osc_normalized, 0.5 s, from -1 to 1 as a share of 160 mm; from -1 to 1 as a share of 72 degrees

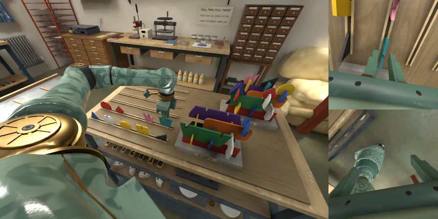R 354 -289 293, 0 0 -100, 0 -100 0, 110. L 433 376 83, 0 0 -100, 90 43 0, 22. Base. Head 46 41. Camera 118 61 522, 52 54 -66, 72 -69 0

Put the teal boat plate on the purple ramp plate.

[0.000, 0.000, 0.000, 0.000, 0.000, 0.000, -1.00, 0.001, 0.004, -0.100, 0.000, 0.000, 0.000, 0.61, 0.000, 0.000, 0.000, 0.000, 0.000]
